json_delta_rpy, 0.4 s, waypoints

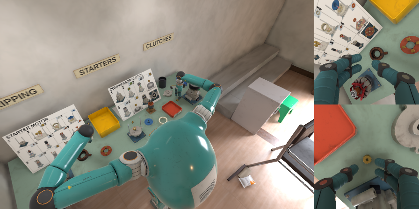R 442 -491 56, -1 0 -100, 87 -50 -1, 31, tips 0 -25 145, 12 24 147, -12 24 147. L 436 361 242, 55 17 -82, -61 -59 -53, 19, tips 0 19 145, 12 -17 146, -12 -17 146. Base. Camera -241 340 1087, 52 -44 -73, -65 -76 0

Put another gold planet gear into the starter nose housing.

{"right": {"position": {"x": 0.1, "y": 0.7, "z": -41.6}, "rotation": {"roll": 0.0, "pitch": -0.1, "yaw": 0.0}, "thumb": {"thumb_x": 0.0, "thumb_y": -0.3, "thumb_z": 0.1}, "index": {"index_x": 0.0, "index_y": 0.3, "index_z": -0.5}, "middle": {"middle_x": 0.0, "middle_y": 0.3, "middle_z": -0.5}}, "left": {"position": {"x": 0.1, "y": -0.2, "z": 0.0}, "grip": 0.14, "thumb": {"thumb_x": 0.0, "thumb_y": -0.4, "thumb_z": -0.1}, "index": {"index_x": 0.0, "index_y": 0.1, "index_z": 0.0}, "middle": {"middle_x": 0.0, "middle_y": 0.3, "middle_z": -0.1}}, "base": {"forward": -0.1, "left": -0.1, "turn_left": 0.0}}
